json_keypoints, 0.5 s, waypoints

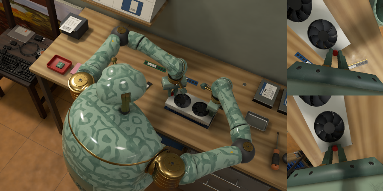R 552 -130 74, 1 0 -100, 97 24 1, 17. L 489 77 73, 0 1 -100, -84 54 1, 17. Base. Camera -265 -467 1419, 40 39 -83, 73 -69 2
{"right": {"points": [551.5, -129.3, 193.8, 534.5, -133.9, 73.7, 570.1, -125.3, 73.9]}, "left": {"points": [489.5, 76.9, 193.1, 473.4, 87.4, 73.3, 504.4, 67.6, 73.0]}, "base": [0.0, 0.0, 0.000]}

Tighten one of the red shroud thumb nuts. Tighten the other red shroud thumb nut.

{"right": {"points": [552.0, -129.6, 193.2, 543.0, -116.1, 73.3, 561.5, -141.9, 73.2]}, "left": {"points": [488.7, 76.1, 194.5, 491.1, 91.2, 74.4, 485.2, 60.2, 74.6]}, "base": [0.1, 0.0, 0.000]}
